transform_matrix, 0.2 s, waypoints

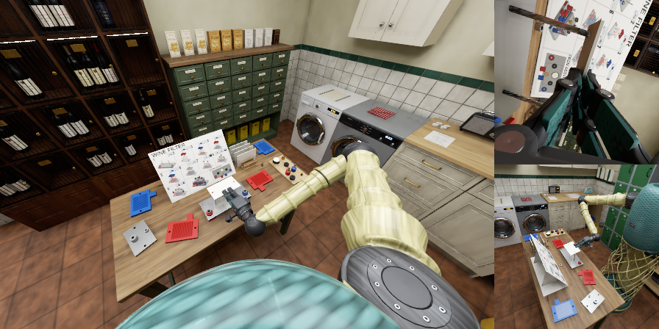R 613 -130 142, 97 20 -17, 16 4 99, 3. Base. Camera 126 -32 817, 66 -27 -70, -38 -92 0
matrix: -0.203 0.162 0.966 0.613 0.979 0.040 0.200 -0.130 -0.007 0.986 -0.167 0.142; gripper: 0.003
base: 0.000 0.000 0.000

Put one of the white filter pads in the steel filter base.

matrix: -0.204 0.162 0.966 0.613 0.979 0.040 0.200 -0.130 -0.007 0.986 -0.167 0.139; gripper: 0.000
